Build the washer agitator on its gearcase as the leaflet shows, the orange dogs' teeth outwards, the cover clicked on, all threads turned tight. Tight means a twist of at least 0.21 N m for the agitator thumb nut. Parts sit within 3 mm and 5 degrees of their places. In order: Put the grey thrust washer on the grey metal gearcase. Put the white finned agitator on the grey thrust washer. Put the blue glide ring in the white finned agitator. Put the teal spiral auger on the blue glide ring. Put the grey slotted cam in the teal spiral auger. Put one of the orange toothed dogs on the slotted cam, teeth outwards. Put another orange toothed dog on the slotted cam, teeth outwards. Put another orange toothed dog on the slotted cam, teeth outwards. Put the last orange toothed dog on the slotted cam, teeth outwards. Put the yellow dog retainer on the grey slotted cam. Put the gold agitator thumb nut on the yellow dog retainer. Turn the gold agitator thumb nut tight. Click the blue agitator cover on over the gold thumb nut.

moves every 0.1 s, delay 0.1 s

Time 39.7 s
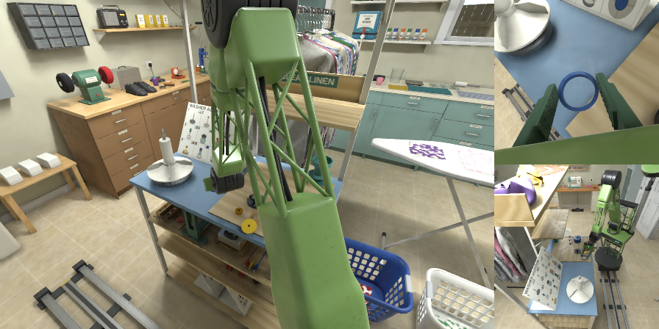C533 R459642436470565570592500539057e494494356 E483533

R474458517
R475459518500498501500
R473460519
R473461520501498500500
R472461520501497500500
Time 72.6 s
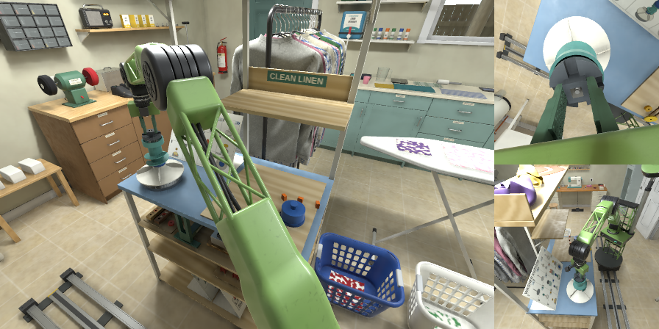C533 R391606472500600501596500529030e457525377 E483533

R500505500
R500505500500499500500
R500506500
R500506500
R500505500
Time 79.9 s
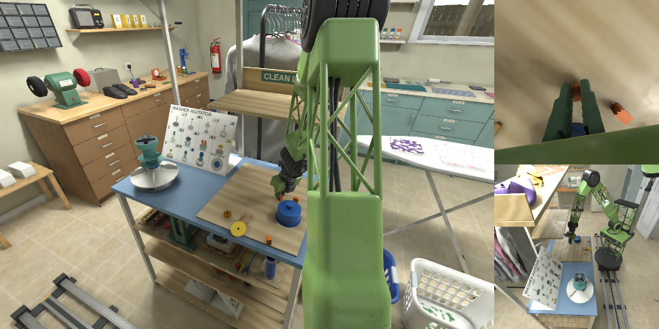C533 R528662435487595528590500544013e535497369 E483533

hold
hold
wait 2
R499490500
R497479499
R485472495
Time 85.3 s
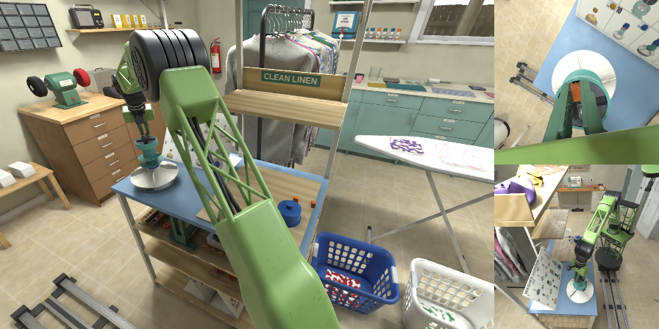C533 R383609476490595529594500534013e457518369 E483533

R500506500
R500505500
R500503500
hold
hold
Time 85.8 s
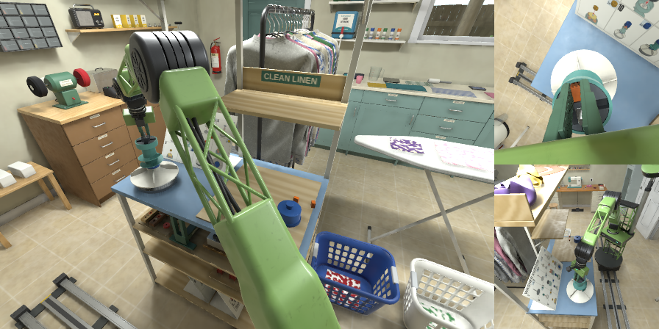C533 R383611476490595529594500534013e456519370 E483533

R500500500500500500510
hold
hold
hold
R500496500
R501487500
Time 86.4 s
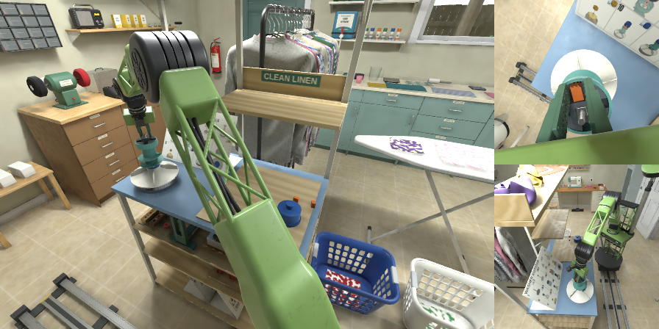C533 R383611476490595529594500534023e456519370 E483533

R505479498
R516475494501501500500
R529476490501501499500
R541481485502501498500
R547489483502501498500
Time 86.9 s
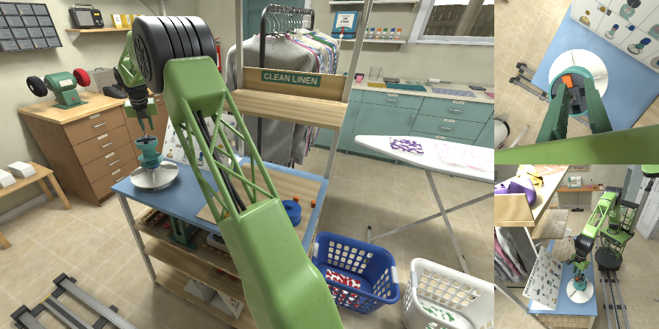C533 R390600474491595530595499533023e462512365 E483533

R550492481502501498500
R551495482502502498500
R550499482502502498500
R551501482502501498503
R551504482502501498500
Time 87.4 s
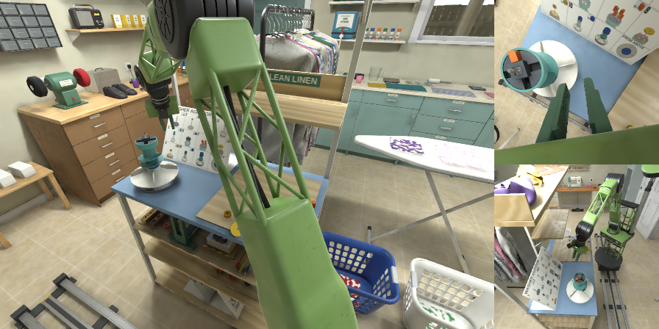C533 R417597464494594535595495530023e479496352 E483533

R550506482
R550509484502501499500
R550511484504500499500
R548513484505499499500
R548515485505499500500
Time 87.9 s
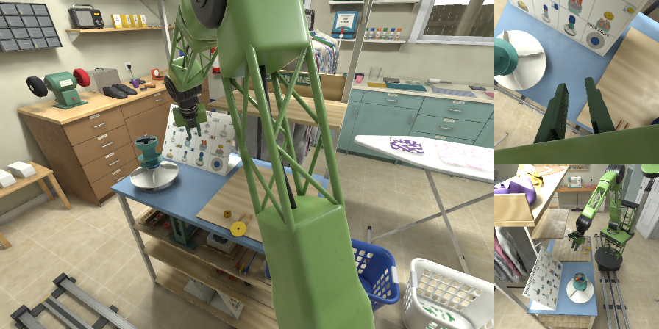C533 R445601455496592540595491529026e494485341 E483533

R547517485504499500500
R546519484503499500500
R545522485502500500500
R546523485502500501500
R545524485
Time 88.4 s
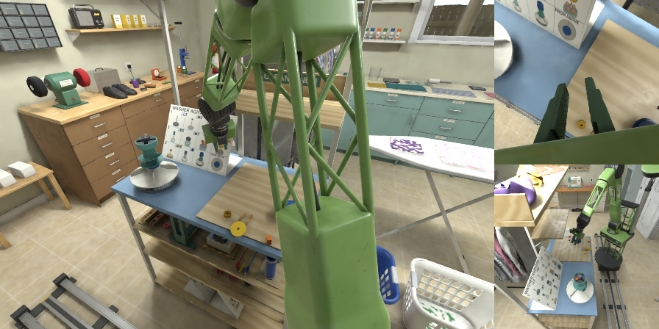C533 R473613445495588547595490530026e509480334 E483533

R544524485500501501503
R543526485500501502500
R543525486500501502500
R540523488501501502500
R536521488501501503500
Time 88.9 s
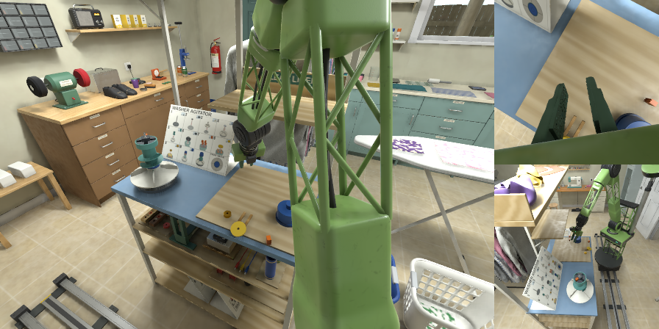C533 R495625438492587548595492529029e516480337 E483533

R538521487500502504500
R541524486499503504500
R544526485497505503500
R544526484495507501500
R539523486494506499500
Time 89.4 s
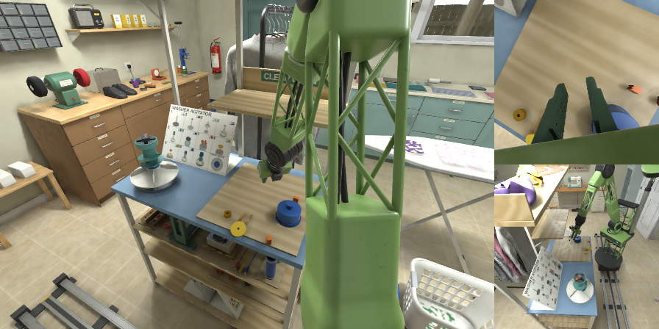C533 R517638430489587548597499524029e528482343 E483533

R531518489495505499500
R518511493497504500500
R508504497
hold
hold
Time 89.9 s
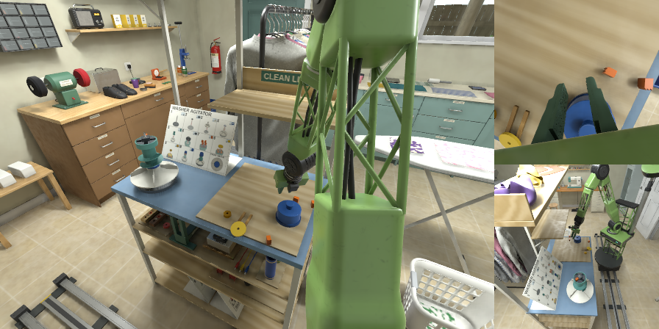C533 R531646425493590543599500516029e534485349 E483533

hold
R500500500
hold
B500500491
B500500475
B500500459
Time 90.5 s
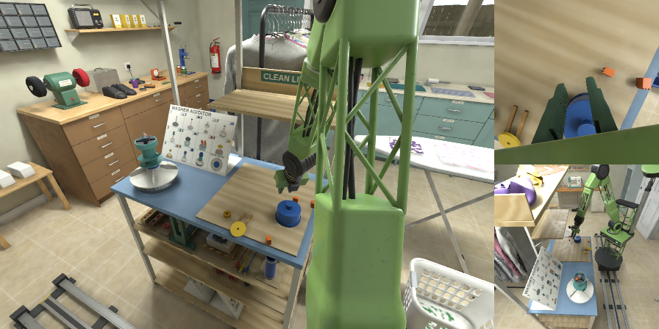C533 R532646425493590543599500516029e535485349 E483533

B500500450
B500500451
B500500462
B500500480
hold
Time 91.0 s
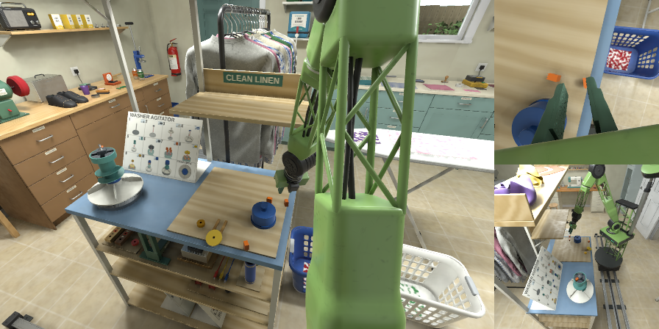C533 R531646425493590543599500516029e534485349 E483533

hold
hold
hold
R500507500500502500500
R500515500500504500500
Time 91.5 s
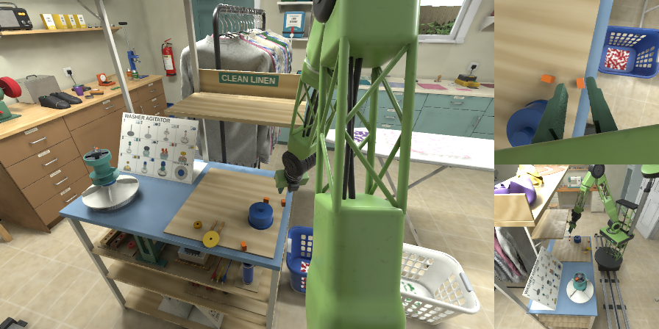C533 R531646425493590543599500516029e534485349 E483533

R500519501500504500500
R501522501500503500500
R501525500500503500494
R500523500
R500517500
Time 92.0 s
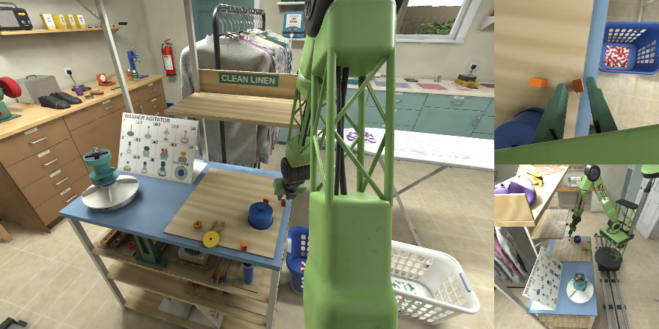C533 R532657425496590543600500509026e534491360 E483533

R500509500
hold
R500499499
R500500500500500499477
R500500500
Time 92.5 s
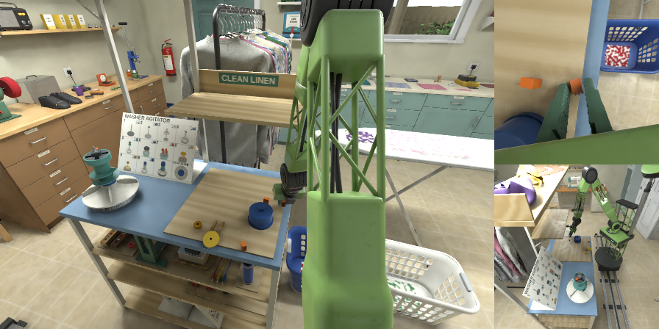C533 R532662425496590543600500509023e534494365 E483533

R500500500500500500500
hold
hold
hold
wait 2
R500490500
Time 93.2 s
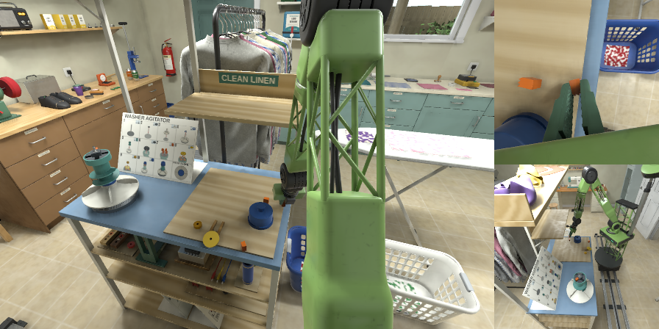C533 R532662425496590543600500509013e533494365 E483533

R499478499
R494465495502499500500
R489459492503499500500
R485454488504499500500
R482453487504498500500
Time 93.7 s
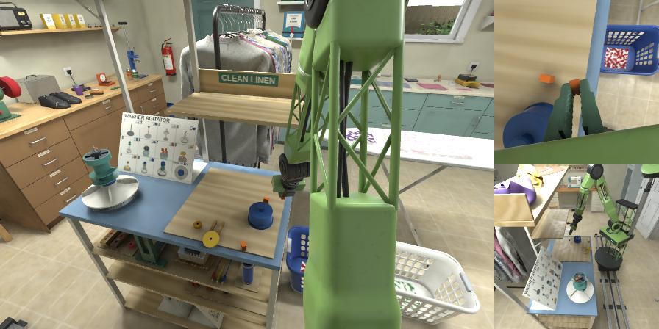C533 R529648423496589546600499510013e532485350 E483533

R479452487504497500500
R478452488505497500500
R476453489505497500500
R474454489505497501500
R472455490504497501500
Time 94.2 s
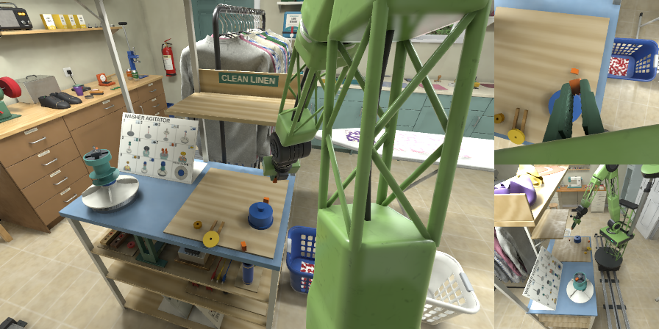C533 R518621417494585553599498514013e528472318 E483533

R470456490504496501500
R468457492504496501500
R466458492503496501500
R463460494503495501500
R461462495502495501500
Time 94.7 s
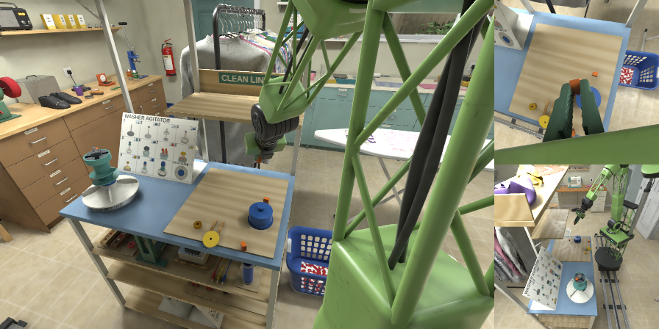C533 R502596412489580559598498521013e527467291 E483533

R458465498501495502500
R455468500500495502500
R453473502499495501500
R451477504498495500500
R450483508497495500500
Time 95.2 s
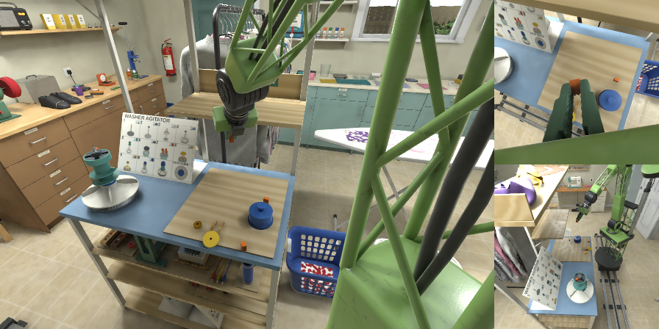C533 R476576411482580558595499530013e526466284 E483533

R449488511497496500500
R448494513497496500500
R448498515496496499500
R450501518496497499500
R451503520496498499500
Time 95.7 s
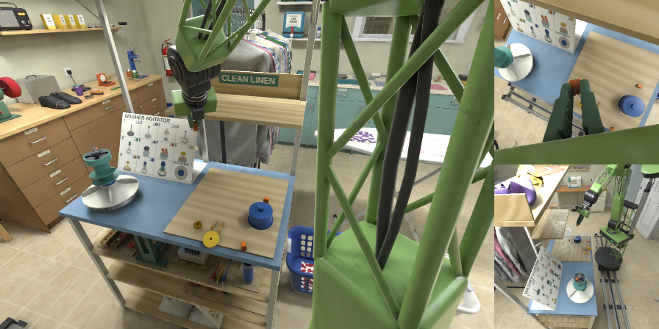C533 R450571417480583552593500537013e517468295 E483533

R452504522496499498500
R454505525496500498500
R456506528496501498500
R459507531496502499500
R461508534
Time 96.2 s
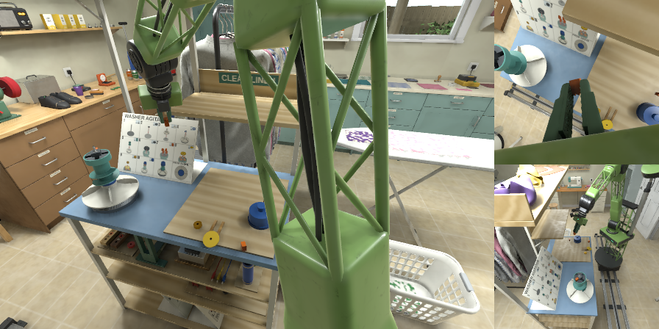C533 R424573430483588544593499537013e499475315 E483533

R464509537499501500500
R468510541499502500500
R472513545500503500500
R477514546500503500500
R482513545500504500500
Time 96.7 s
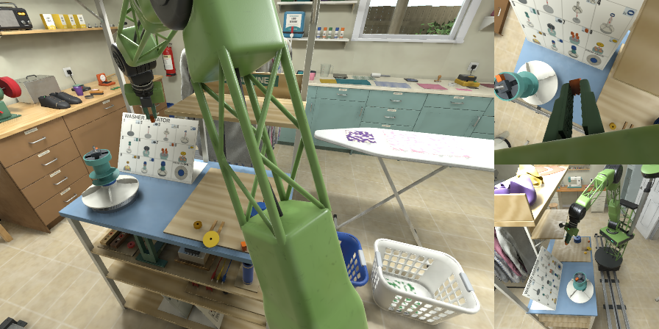C533 R405579451486590541594500534013e481488337 E483533

R488512540500504500500
R492510530
R496505517501501501500
R499502507
R500499501
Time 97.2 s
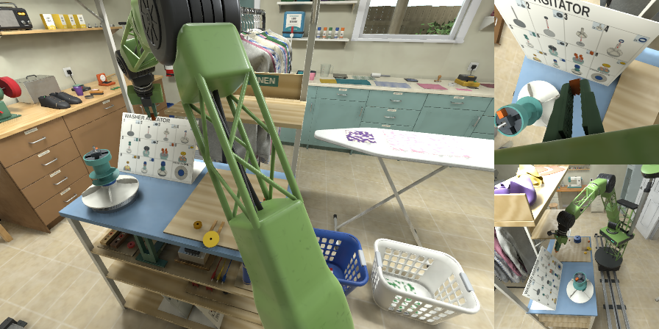C533 R399585470488590541596500528013e472499353 E483533

hold
hold
hold
B500500505
B500500519
B500500536
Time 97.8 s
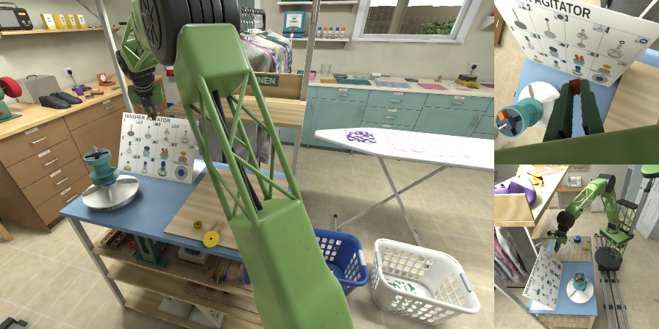C533 R399585470487590542596500529013e472499353 E483533

B500500551
B500500557
B500500555
B500500545
R501500500500500500500 B500500528
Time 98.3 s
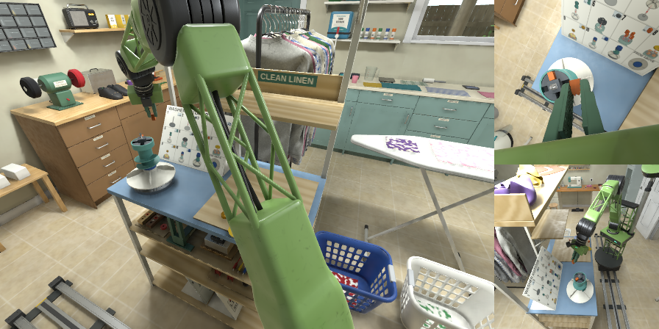C533 R399585470488590542596500528013e472499353 E483533

B500500510
hold
hold
hold
hold
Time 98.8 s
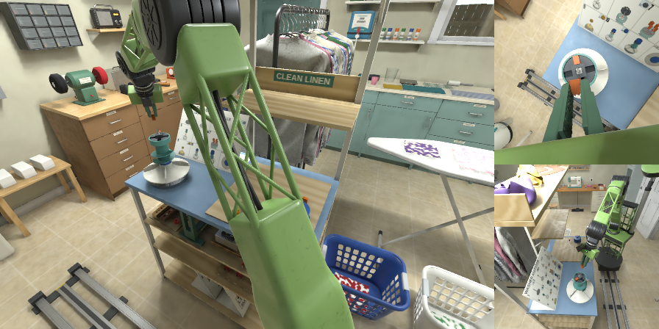C533 R399585470488590542596500528013e472499353 E483533

R502508500
R503517500
R504527500
R504532498
R500529499
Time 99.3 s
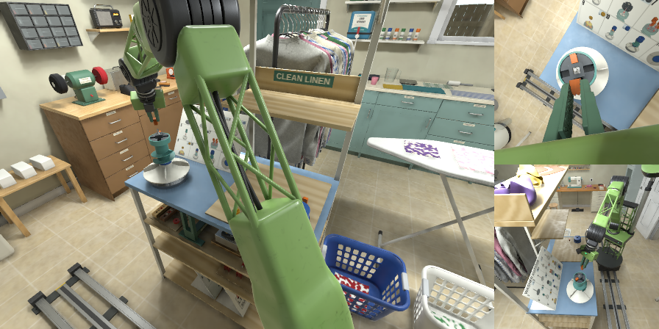C533 R400592470488590542596500528013e472500354 E483533

R496522501
R496513502
R498506501
hold
hold
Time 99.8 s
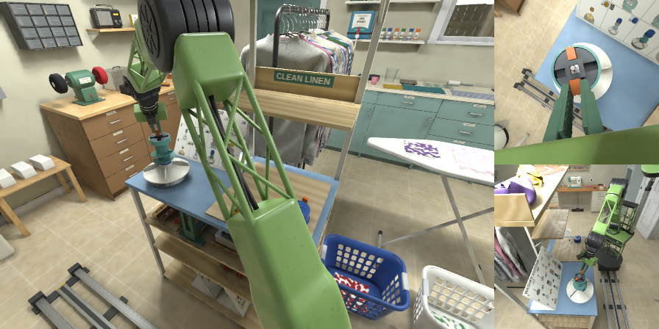C533 R399602470488590542596500528013e470502357 E483533

hold
R500500500
R500502500
R500504499
R500505499
R500505500
R500505501
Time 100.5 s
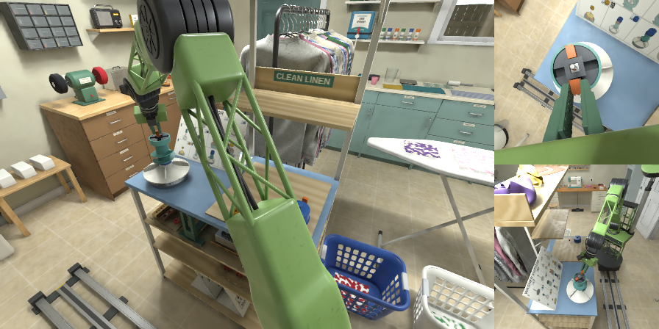C533 R399604470488590542596500528013e469503357 E483533

R500505500
R500505500
R500506500
R500506500
R500506500
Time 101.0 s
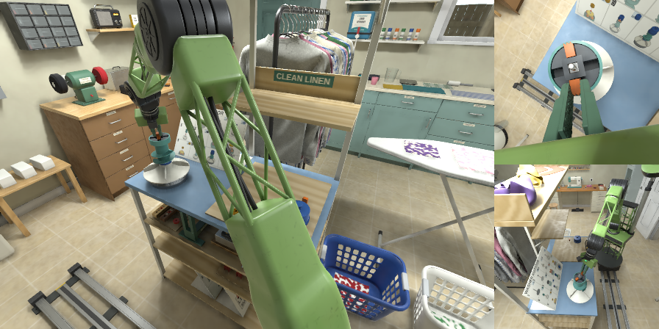C533 R399607470488590542596500528013e469503358 E483533

R500506500
R500506500
R500505500
R500505500
hold
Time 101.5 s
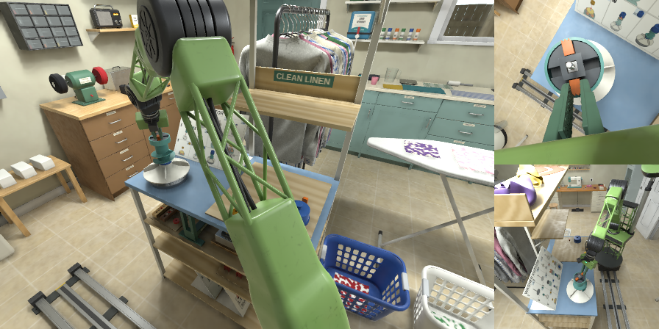C533 R399610470488590542596500528013e468504359 E483533

hold
hold
R500500500500500500510
hold
hold
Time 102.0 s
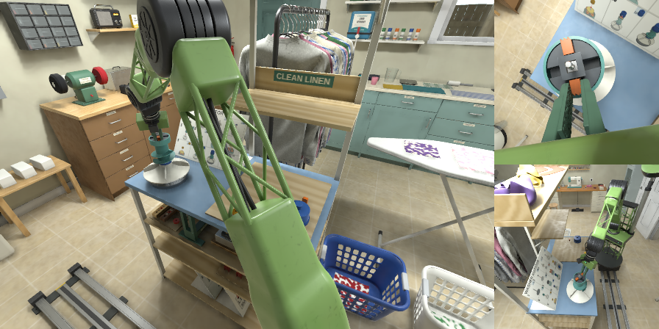C533 R399610470488590542596500528019e468504359 E483533

hold
R500497500
R500488500
R503479498
R513475491499500500500
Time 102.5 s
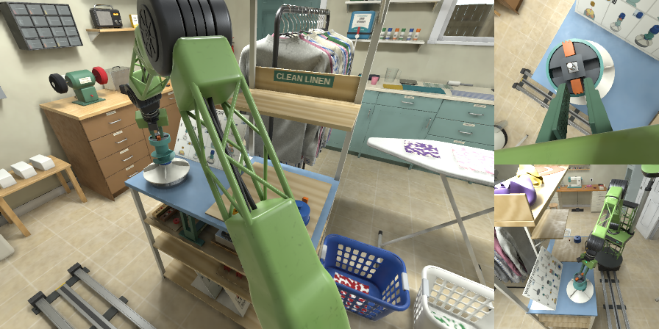C533 R399607470488590542596500528023e469504358 E483533

R524476484
R535482477498499499500
R541490472496499499500
R544497469496500499500
R545501468496500498500
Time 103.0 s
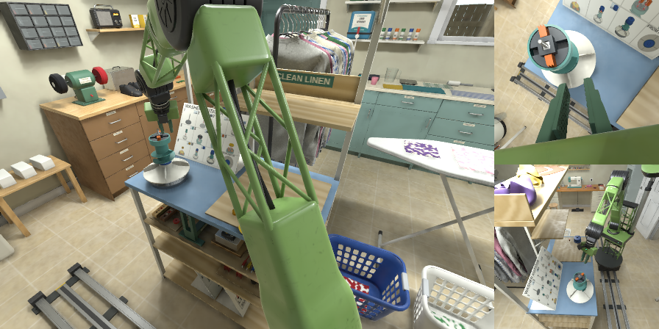C533 R418598457488592538596500529023e483490345 E483533

R544506468496499498500
R543510469496499498503
R542514468495499498500
R541517468493499498500
R540520469492499498500
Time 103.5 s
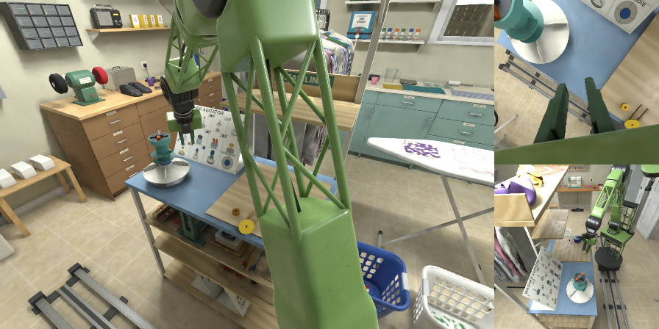C533 R440603441490595531595500531026e494483336 E483533

R539522469493499497500
R538525469493499497500
R537527469493499497500
R537528470493499497500
R536529471494499498503
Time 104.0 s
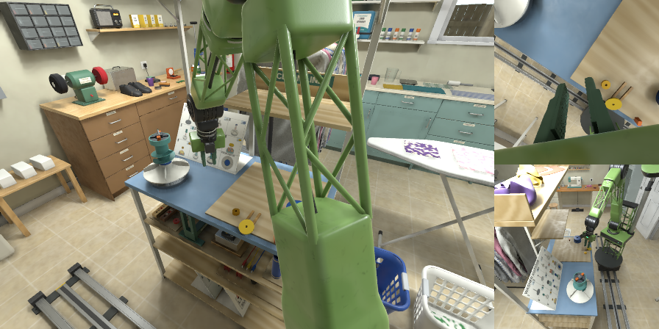C533 R461616423494598519594500533026e502480332 E483533

R535530472494500498500
R534531471494499498500
R535531471493499497500
R535530470493499497500
R534530470493499497500
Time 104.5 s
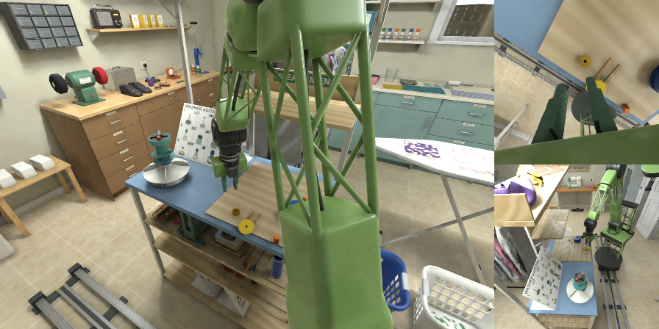C533 R481633407497600507594500534029e507480334 E483533

R535530470494499498500
R535530473496500499500
R532527474498500499500
R526523478
R519517484
